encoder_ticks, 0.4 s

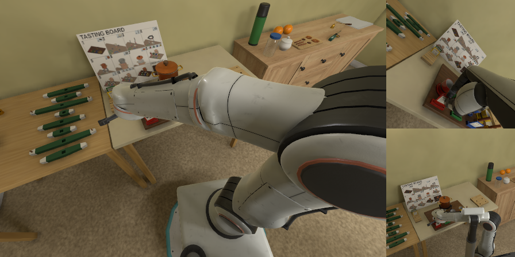R joints -44 -8 128 -66 43 57, 491 267 94, 17 -15 -97, 97 20 14, 0, tips 22 58 176, 24 76 178, 9 64 89, -15 60 79, -31 59 72. Torso joints 358. Base. Camera 12 145 614, 57 -10 -82, -17 -99 0
1544,1959,3501,1292,2540,2699,0,22,58,176,24,76,178,9,64,89,-15,60,79,-31,59,72,358,0,0,2048

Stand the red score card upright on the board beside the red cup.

1542,1956,3498,1296,2546,2692,0,24,72,171,26,62,172,9,64,89,-14,60,79,-30,59,73,358,0,0,2048
